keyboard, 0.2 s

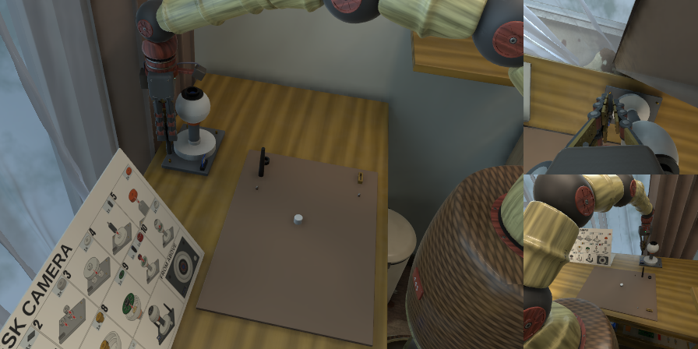R -178 718 880, 0 100 0, -6 0 100, 8. Camera 829, 4 69 72, 100 -6 0

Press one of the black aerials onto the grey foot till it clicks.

> f4 x8
